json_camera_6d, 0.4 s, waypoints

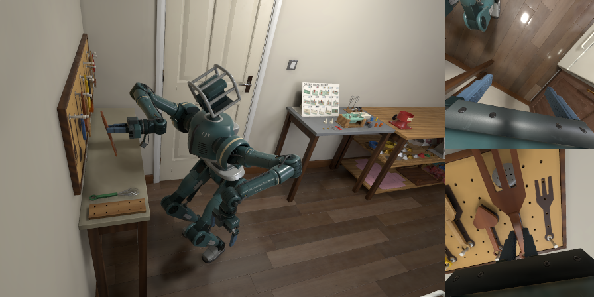R -475 -83 1125, -92 9 -38, 36 56 -75, 15. L -2 355 1124, -15 83 54, 64 50 -58, 110. Base. Camera 961, 15 -83 -54
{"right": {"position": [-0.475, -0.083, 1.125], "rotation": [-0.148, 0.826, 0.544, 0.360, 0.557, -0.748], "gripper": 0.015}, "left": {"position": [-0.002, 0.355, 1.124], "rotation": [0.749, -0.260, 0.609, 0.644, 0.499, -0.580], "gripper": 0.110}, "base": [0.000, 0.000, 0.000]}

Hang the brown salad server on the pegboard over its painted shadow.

{"right": {"position": [-0.467, -0.062, 1.030], "rotation": [-0.324, 0.826, 0.461, 0.323, 0.555, -0.766], "gripper": 0.000}, "left": {"position": [-0.002, 0.355, 1.124], "rotation": [0.750, -0.260, 0.609, 0.644, 0.500, -0.579], "gripper": 0.110}, "base": [0.000, 0.000, 0.000]}
